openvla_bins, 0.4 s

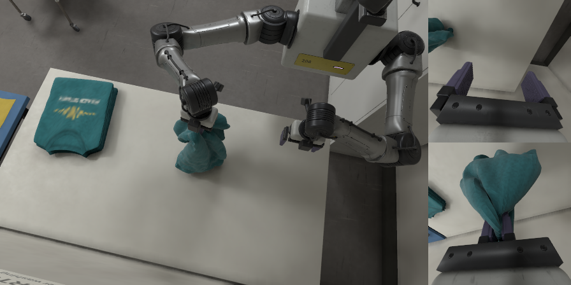R -46 -49 825, -5 39 92, 93 36 -10, 10. L 275 0 870, -3 34 94, 98 21 -4, 94. Base. Camera 1138, 3 -34 -94

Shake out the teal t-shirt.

136 105 58 76 113 120 15 128 128 128 128 128 128 255 128 128 128
